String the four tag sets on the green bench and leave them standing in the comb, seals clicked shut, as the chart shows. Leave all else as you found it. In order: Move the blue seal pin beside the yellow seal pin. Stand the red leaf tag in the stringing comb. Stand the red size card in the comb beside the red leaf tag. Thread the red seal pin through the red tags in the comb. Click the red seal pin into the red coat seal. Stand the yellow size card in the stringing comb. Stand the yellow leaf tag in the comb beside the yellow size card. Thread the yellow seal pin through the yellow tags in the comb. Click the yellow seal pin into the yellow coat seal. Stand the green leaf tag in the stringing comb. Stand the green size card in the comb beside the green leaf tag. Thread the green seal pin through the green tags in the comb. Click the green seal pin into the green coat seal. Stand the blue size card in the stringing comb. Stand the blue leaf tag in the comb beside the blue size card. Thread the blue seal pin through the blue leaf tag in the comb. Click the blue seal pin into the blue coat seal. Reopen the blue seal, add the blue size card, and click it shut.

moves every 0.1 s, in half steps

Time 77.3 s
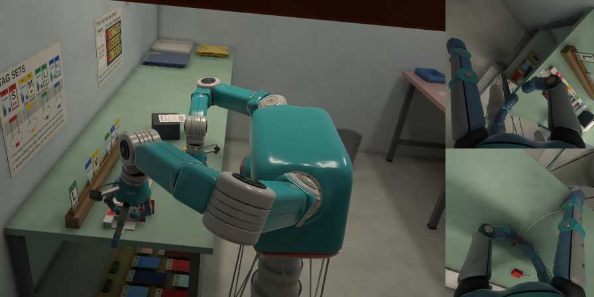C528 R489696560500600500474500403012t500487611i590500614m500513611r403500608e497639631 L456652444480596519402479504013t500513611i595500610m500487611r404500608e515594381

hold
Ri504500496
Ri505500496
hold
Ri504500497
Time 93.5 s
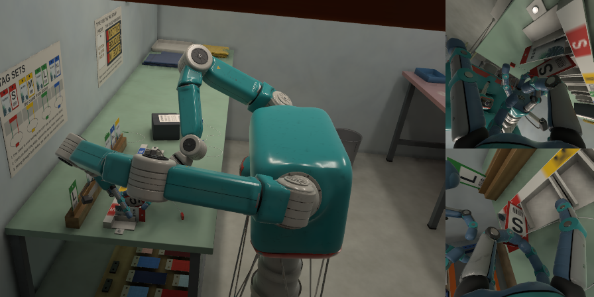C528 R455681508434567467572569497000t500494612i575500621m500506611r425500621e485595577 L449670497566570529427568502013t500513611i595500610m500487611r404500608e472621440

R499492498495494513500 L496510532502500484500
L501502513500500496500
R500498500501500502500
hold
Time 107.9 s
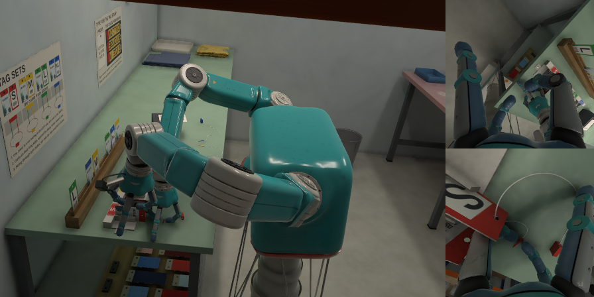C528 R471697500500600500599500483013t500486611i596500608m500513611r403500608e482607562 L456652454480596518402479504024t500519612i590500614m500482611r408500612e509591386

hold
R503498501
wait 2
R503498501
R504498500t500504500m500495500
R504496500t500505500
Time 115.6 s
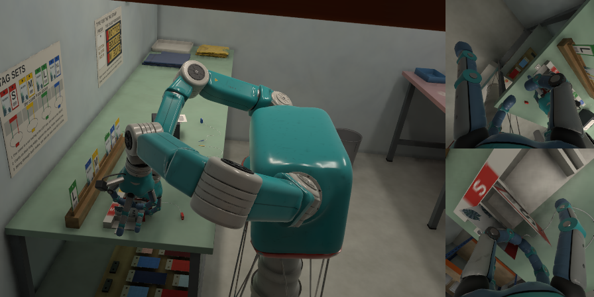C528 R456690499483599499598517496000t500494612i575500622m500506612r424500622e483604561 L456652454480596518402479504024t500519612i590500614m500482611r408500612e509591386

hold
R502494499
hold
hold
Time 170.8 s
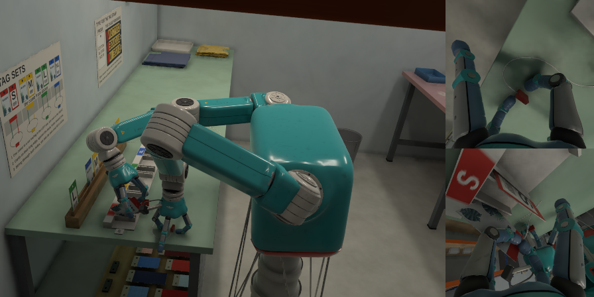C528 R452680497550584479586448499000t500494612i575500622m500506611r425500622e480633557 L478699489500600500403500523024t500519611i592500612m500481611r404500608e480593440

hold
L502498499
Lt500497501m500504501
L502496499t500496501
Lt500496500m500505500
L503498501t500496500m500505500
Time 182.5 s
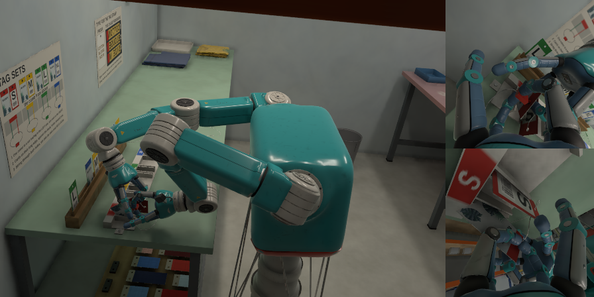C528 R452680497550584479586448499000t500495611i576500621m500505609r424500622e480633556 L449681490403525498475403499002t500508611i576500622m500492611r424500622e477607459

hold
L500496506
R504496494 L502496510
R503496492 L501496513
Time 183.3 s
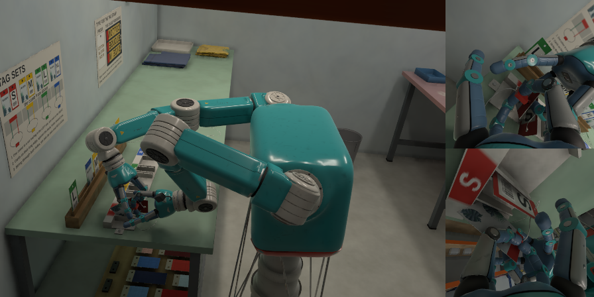C528 R452680497550584480586448498000t500495611i576500621m500505609r424500622e480633555 L449681491403525498475403499002t500508611i576500622m500492611r424500622e477607459

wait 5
Lm500524476r501500500
hold
hold
hold
hold
L503494507
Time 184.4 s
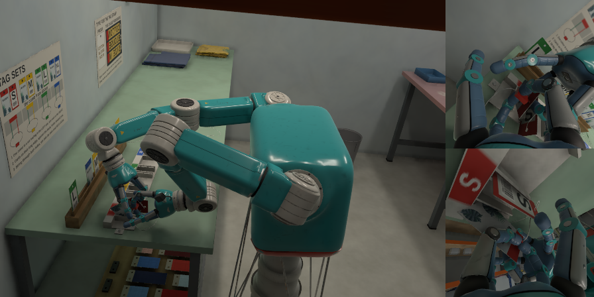C528 R452680497550584480586448498000t500495611i576500621m500505609r424500622e480633556 L449681491403525498475403499002t500508611i576500622m500492611r425500622e477607460

R507496491 L503494503
R506496493 L504494500
R505498496 L504494498
R504498498 L503496497
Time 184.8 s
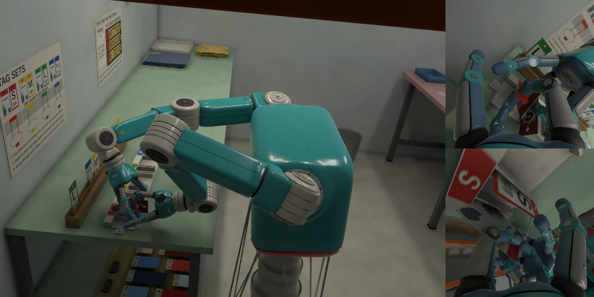C528 R452680497550584479586448499000t500495611i576500621m500505609r424500622e480633556 L449681490403525498475403499002t500508611i576500622m500492611r425500622e477607459

L501496497
L501496497
hold
hold
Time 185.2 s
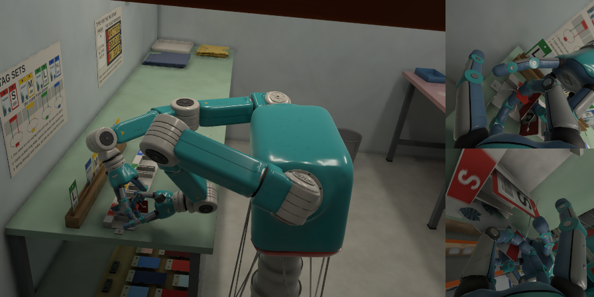C528 R452680497550584479586448499000t500495611i576500621m500505609r424500622e480633556 L449681490403525499475403499002t500508611i576500622m500492611r425500622e477607458

hold
L502498499503492501500
L504498500506484500500
L504498500506480500500
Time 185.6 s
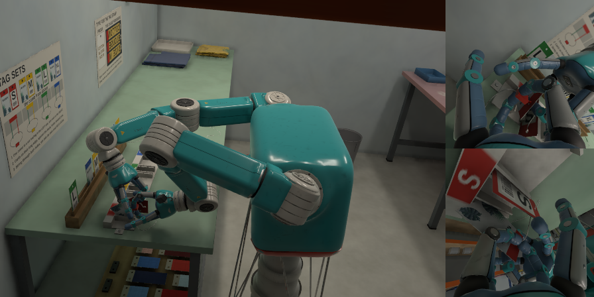C528 R452680497550584479586448499000t500495611i576500621m500505609r424500622e480633556 L449681489403525493475403495002t500508611i576500622m500492611r425500622e476608458

L503498501506482500500
L502498504504490498500e501504508
hold
L500496506
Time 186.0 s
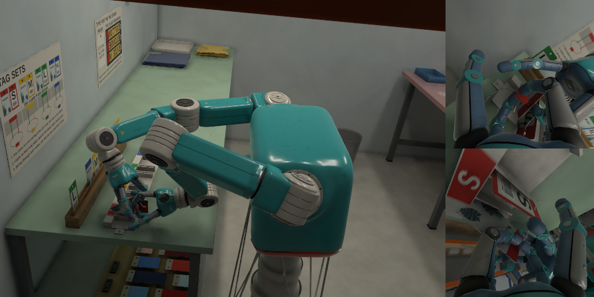C528 R452680497550584479586448499000t500495611i576500621m500505609r424500622e480633556 L450681489405526486475404490002t500508611i576500622m500492611r425500622e476610460

R503496497 L501496508
hold
hold
hold
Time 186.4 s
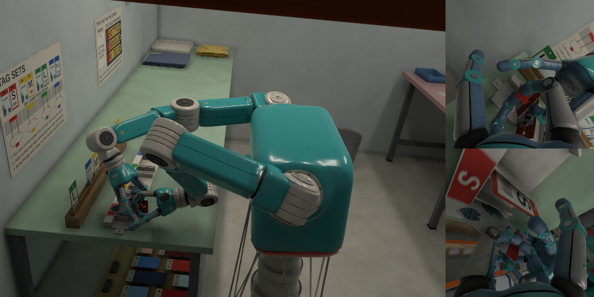C528 R452680497550584479586448499000t500495611i576500621m500505609r424500622e480633556 L449681490405526486475404490002t500508611i576500622m500492611r425500622e476610460

R504498494 L501496508
R503498492 L502496510
R504498490 L502496510501500502500
R505498487 L503496512
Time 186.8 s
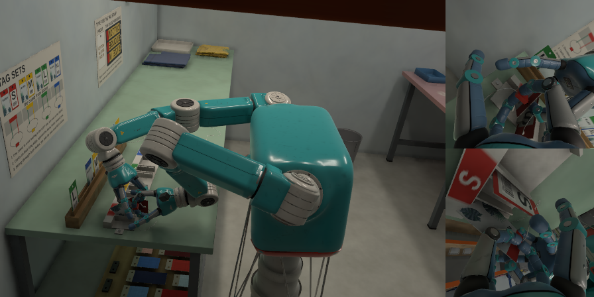C528 R452680497550584480586448498000t500495611i576500621m500505609r424500622e480633555 L449681491405526485475404490002t500508611i576500622m500492611r425500622e476610460

hold
hold
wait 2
R504498494
R505498496 L502496504
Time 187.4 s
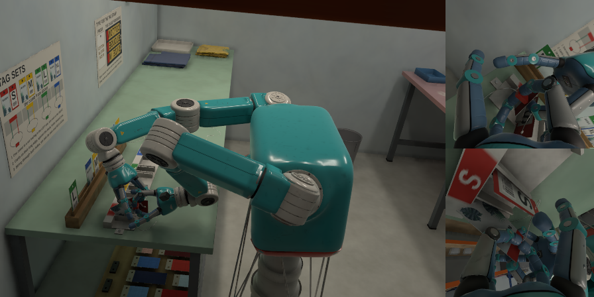C528 R452680497550584479586448498000t500495611i576500621m500505609r424500622e480633555 L449681491405526485475404490002t500508611i576500622m500493611r425500622e476610461

R504496498
R504496498 L503496501
R504498498
hold
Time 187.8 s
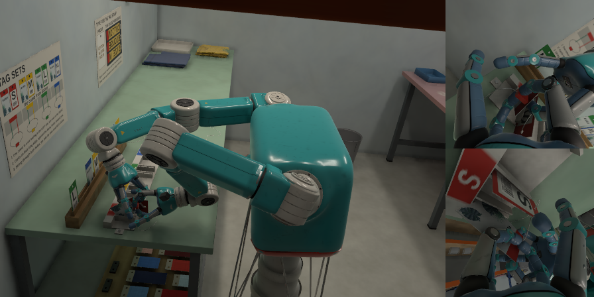C528 R452680497550584479586448499000t500495611i576500621m500505609r424500622e480633556 L449681491404526486475404490002t500508611i576500622m500493611r425500622e476610461

hold
R502496499
hold
hold
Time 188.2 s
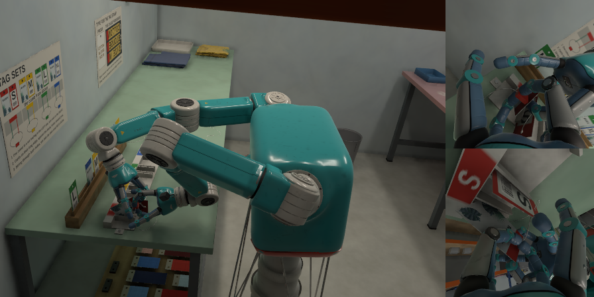C528 R452680497550584479586448499000t500495611i576500621m500505609r424500622e480633556 L449681491404526486475404490002t500508611i576500622m500493611r425500622e476610461

L501496497
R503498501
hold
R503498501
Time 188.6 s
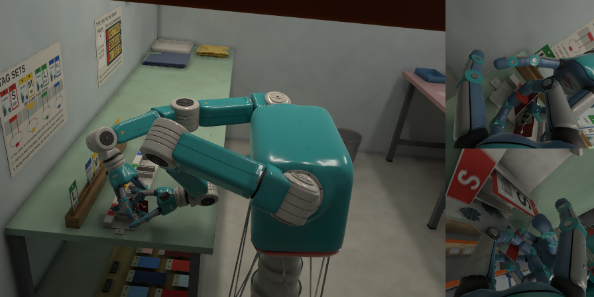C528 R452680497550584479586448499000t500495611i576500621m500505609r424500622e480633556 L449680491404526486475404490002t500508611i576500622m500492611r425500622e476610461

hold
hold
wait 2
Rm500478479 L501496502
Rt500511489i505500498m500484486r495500497
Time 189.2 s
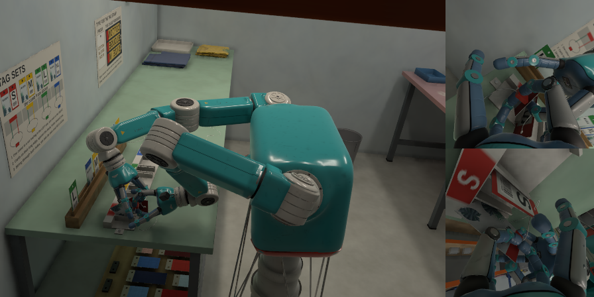C528 R452680497550584479586448499000t500495611i576500621m500505609r424500622e480633556 L449680491404526486475404490002t500508611i576500622m500492611r425500622e476610461

Rt500501496i514500492m500497496r488500493
Rt500494500i515500491m500507502r481500487
Rt500493500i515500490m500509502r486500491
Rt500493501i510500492m500509503r489500492
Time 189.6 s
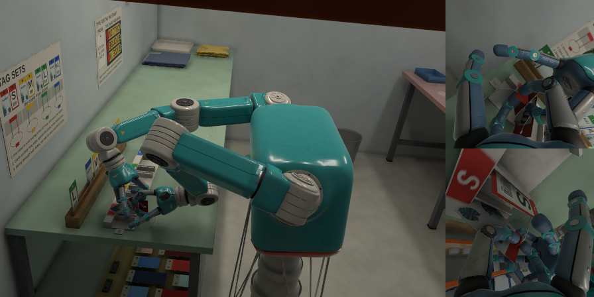C528 R452680497550584479586448499008t500489611i592500612m500511610r407500611e480633556 L449680491404526486476404490002t500508611i576500622m500493611r425500622e476610461

Rt500495501m500505502r495500496
Rm500501501 Lm500524475
R500496500i501500500r499500499
R499492503497500499500i501500500
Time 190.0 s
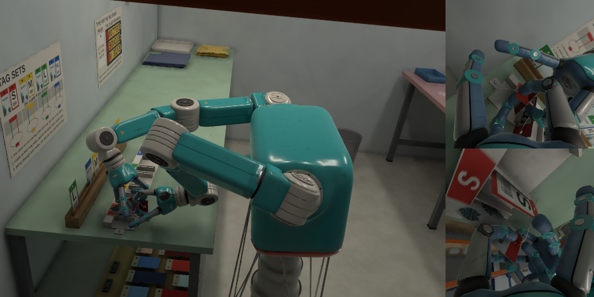C528 R452680497550584479586448499014t500485611i596500608m500513612r404500609e480633556 L449680491404526486476404490002t500508611i576500622m500493611r425500622e476610461

R496486506496502500500
R496484510494504500500t500501500
R496484510494504500500 L502498499
R496480510497502503500 L503498492
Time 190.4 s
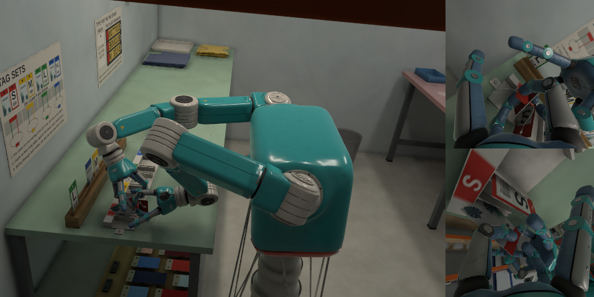C528 R451677499550583474586448499013t500486611i596500609m500513612r404500608e479632561 L449680491404526486475404490002t500508611i576500622m500493611r425500622e476610461

R496474517501500508500t500501500 L503498486
R501464539503500516500 L502500480
R508458566503500523500 L502500475
R516456589504500529500 L502498469
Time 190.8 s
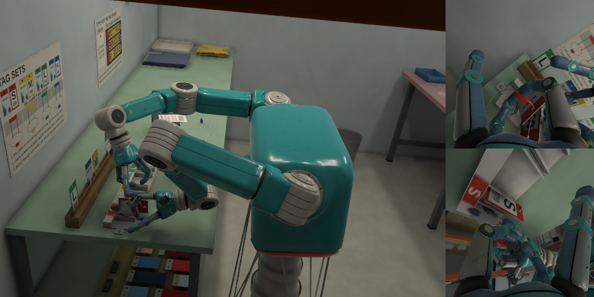C528 R451670508540588476591458498013t500487611i596500609m500513612r404500608e477626576 L450681487404526486475404490002t500508611i576500622m500493611r425500622e476610458

R522456599505500533500 L502498464499500498500
R525458606505500533500 L509496470501502487500e501476467
R526458608504500535500 L516492482504506472500e507456456
R527458610504500535500 L524490496503508462500e512448445
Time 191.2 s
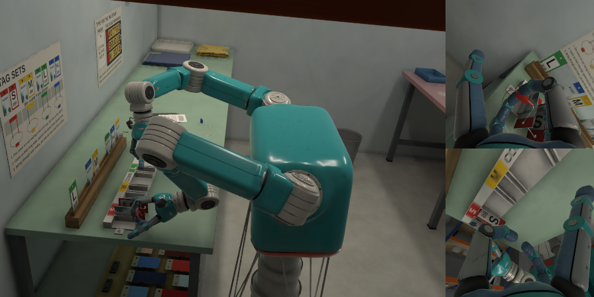C528 R455661534511597479599488496013t500487611i596500609m500513612r404500608e483616605 L452681481409540489461408490002t500508611i576500622m500493611r425500622e476604450

R527456610506500534500 L529492503503510455500e516446439
R525458611506500534500 L533496506503512451500e518452434
R524460607505500533500 L533498506502514449500e521456431
R522468588505500526500 L530504505502512449500e520468439
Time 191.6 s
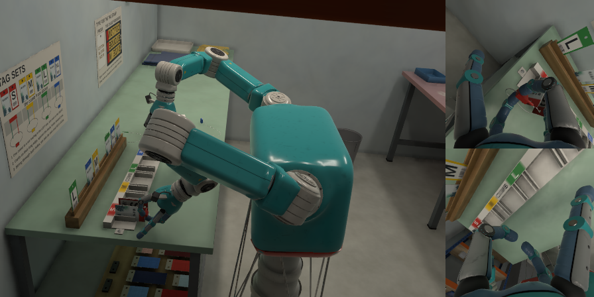C528 R460653555488598482599511496013t500487611i596500609m500513612r404500608e499609629 L458681482426567497433426492002t500508611i576500622m500493611r425500622e480594436

R516476563504500520500 L526510504501510450500e516480450
R508486534 L519514505498510449500e512486462
R503494512501500502500 L516520506498510449500e506496474
L511526506498508449500e499508483
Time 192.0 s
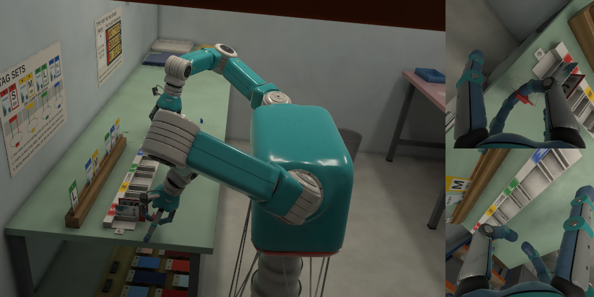C528 R461650564479596483598520496013t500487611i596500609m500513612r404500608e507607636 L464686483461592501408461499002t500508611i576500622m500493611r425500622e483591428

L510528504498506449500
L510528504496506450500
L510526502498508453500
L508526503499506468500
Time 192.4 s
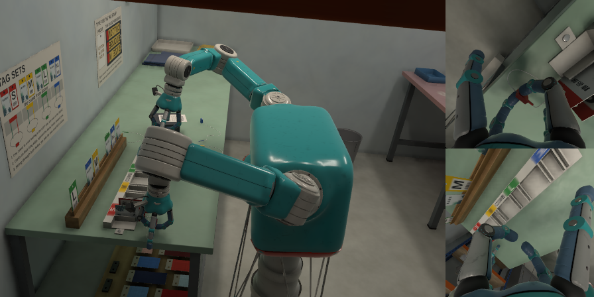C528 R461650564479596484598520496013t500487611i596500609m500513612r404500608e507607636 L466692484493600500400493503002t500508611i576500622m500493611r425500622e480598426

L506526500500502485500
L504520500500502494500
L502512499t500487489m500521480
L502506499498500501500t500495496m500509493
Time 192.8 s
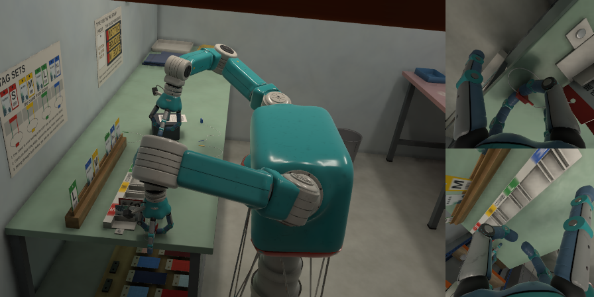C528 R461650564479596484598520496013t500487611i596500609m500513612r404500608e507607636 L467697484501600501400500505002t500508611i576500622m500493611r424500621e478602425

R502498499 Lt500501500m500499500
Lt500502500m500498500
Lt500503500m500497500
Lt500504500m500496500
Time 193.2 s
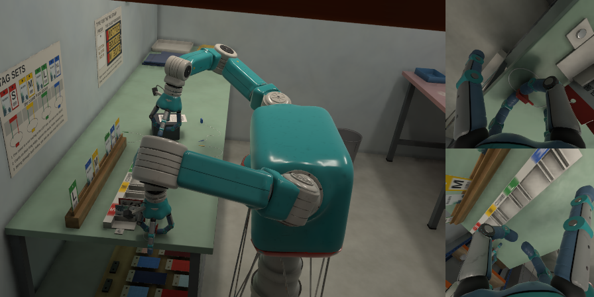C528 R461650564479596484598520496013t500487611i596500609m500513612r404500608e507607636 L467697484500600502400500505007t500511611i576500622m500490611r424500621e478602425

Lt500508500i509500495m500491500r492500497
Li514500492m500492500r484500491
Lt500504500i515500490r485500491
Li511500493m500498500r487500490
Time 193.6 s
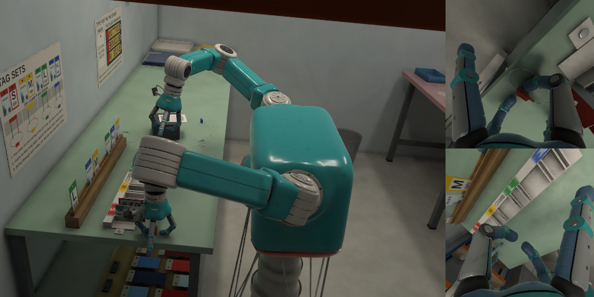C528 R461650564480597484598520496013t500487611i596500609m500513612r404500608e507607636 L467698484500600500400500505022t500518611i589500615m500483611r412500615e478603426

L502496499i508500493r494500495
L506480498i506500495r492500493
L508462499
L511434500r497500497
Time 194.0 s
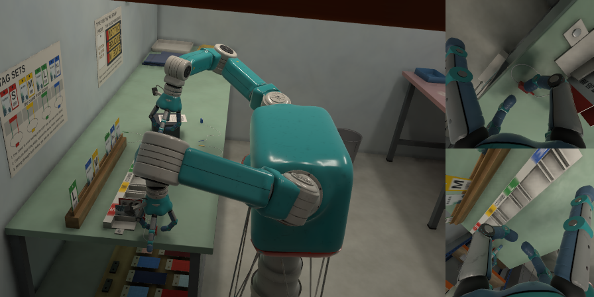C528 R461650564480596484598520496013t500487611i596500609m500513612r404500608e507607636 L468692484500600500400500505022t500518611i595500609m500482611r406500611e479600425

L511416500r497500497
L508438499r497500497
L504476500r497500497e508484499
hold
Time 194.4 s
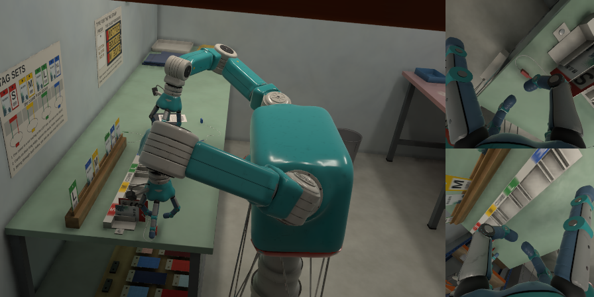C528 R461650564479596484598520496013t500487611i596500609m500513612r404500608e507607636 L469682484500600500400500505022t500518611i596500609m500482611r407500611e483594423

hold
L486460482508500508500
L471420462513500516500
L468406455516502517500
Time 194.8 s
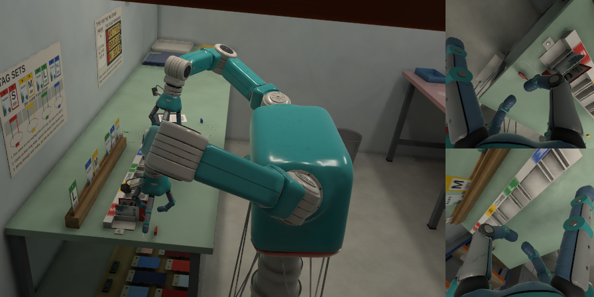C528 R461650564480596484598520496013t500487611i596500609m500513612r404500608e507607636 L465671479493600507400492505022t500518611i596500609m500482611r408500612e487590415

L468408459516502517500
L466408460516502517500
L468414461513500516500e550486444
L481446475508500509500e532490469
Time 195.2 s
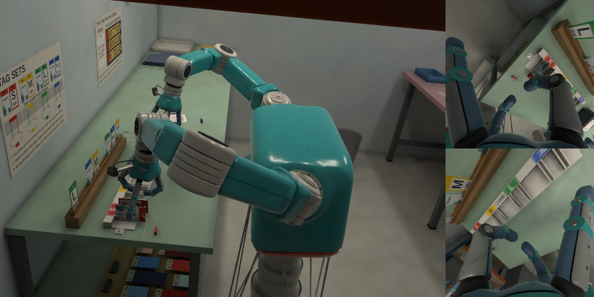C528 R461650564479596484598520496013t500487611i596500609m500513612r404500608e507607636 L457653471481596518402480504022t500518611i596500609m500482611r408500612e499586400

hold
L500498500
hold
Rm500501500
